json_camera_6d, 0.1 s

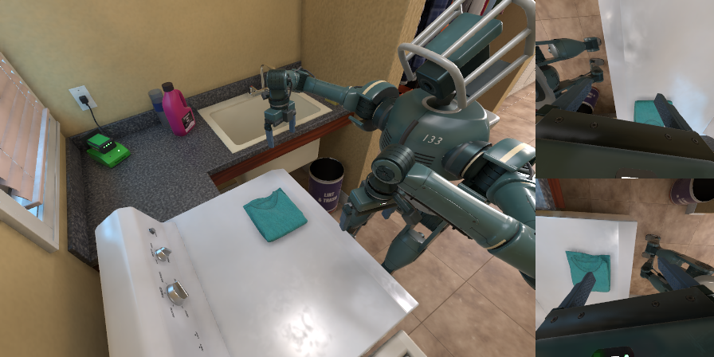R 52 -155 909, 10 74 67, 67 -55 50, 110. L 251 106 635, 4 64 76, -96 23 -13, 110. Base. Camera 1686, -8 -70 -71
{"right": {"position": [0.052, -0.155, 0.909], "rotation": [-0.732, -0.397, 0.553, 0.673, -0.546, 0.498], "gripper": 0.110}, "left": {"position": [0.251, 0.106, 0.635], "rotation": [0.259, 0.731, -0.632, -0.965, 0.226, -0.135], "gripper": 0.110}, "base": [0.000, 0.000, 0.000]}

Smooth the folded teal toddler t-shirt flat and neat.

{"right": {"position": [0.054, -0.159, 0.911], "rotation": [-0.743, -0.392, 0.543, 0.661, -0.555, 0.504], "gripper": 0.110}, "left": {"position": [0.256, 0.107, 0.633], "rotation": [0.253, 0.728, -0.637, -0.966, 0.224, -0.127], "gripper": 0.110}, "base": [0.000, 0.000, 0.000]}
